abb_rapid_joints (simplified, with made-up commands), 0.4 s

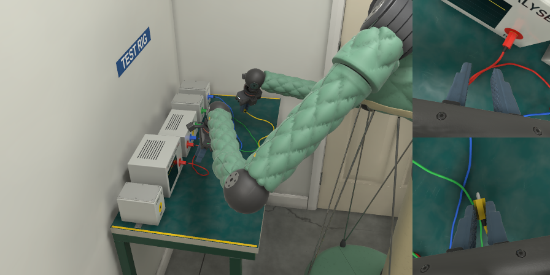R joints 3 14 -18 106 -5 -90 52, 675 -229 864, 34 -23 -91, -54 -84 1, 14. L joints 34 41 -66 107 23 -85 92, 683 206 888, 35 20 -92, 52 -85 1, 28. Torso joints 945. Base. Camera 23 1317 1878, 40 -72 -57, -89 -46 -5
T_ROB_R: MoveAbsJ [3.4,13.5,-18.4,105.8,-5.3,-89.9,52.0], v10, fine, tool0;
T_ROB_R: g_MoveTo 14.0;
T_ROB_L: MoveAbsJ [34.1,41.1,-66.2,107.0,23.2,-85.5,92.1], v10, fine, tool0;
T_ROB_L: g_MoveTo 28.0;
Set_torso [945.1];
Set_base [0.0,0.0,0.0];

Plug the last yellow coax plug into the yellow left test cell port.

T_ROB_R: MoveAbsJ [8.3,12.9,-25.9,102.5,-1.0,-86.0,42.1], v300, fine, tool0;
T_ROB_R: g_MoveTo 0.0;
T_ROB_L: MoveAbsJ [28.9,41.5,-63.2,110.9,21.0,-94.4,107.9], v150, fine, tool0;
Set_base [0.1,0.0,0.0];
